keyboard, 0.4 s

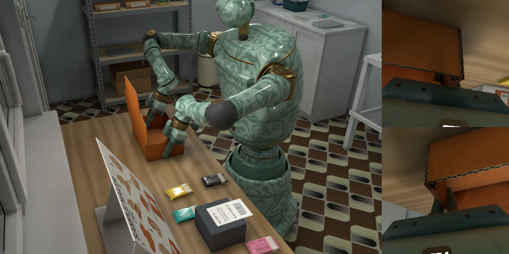R -198 787 1364, -47 86 -19, 37 -1 -93, 8. L -107 805 1158, -44 88 -18, 37 -1 -93, 9. Base. Camera 827, 0 51 86, 100 1 0

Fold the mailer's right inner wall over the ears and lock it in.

R> a1 f17 w3 L> x9
